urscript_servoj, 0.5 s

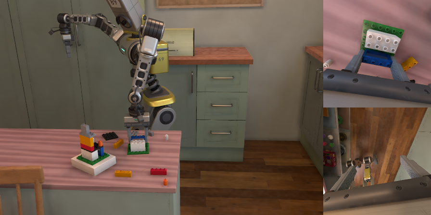R joints 137 63 -119 107 -67 98 -140, 389 -309 303, 0 0 -100, 0 -100 0, 110. L joints -7 127 -60 129 89 -18 94, 166 459 39, 0 0 -100, 96 -27 0, 63. Torso joints 386. Base. Camera 484 1821 725, -28 -89 -36, -95 31 -3
servoj([2.3965, 1.0960, -2.0743, 1.8634, -1.1631, 1.7090, -2.4385]) # right
rq_move(0) # right
servoj([-0.1147, 2.2181, -1.0438, 2.2569, 1.5554, -0.3063, 1.6361]) # left
rq_move(110) # left
set_torso([0.386])
set_base([0.000, 0.000, 0.0000])

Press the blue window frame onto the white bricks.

servoj([2.3965, 1.0951, -2.0741, 1.8631, -1.1628, 1.7090, -2.4381]) # right
servoj([-0.1244, 2.2016, -1.0340, 2.2478, 1.5288, -0.3106, 1.6604]) # left
rq_move(133) # left
set_base([0.000, 0.000, -0.0002])
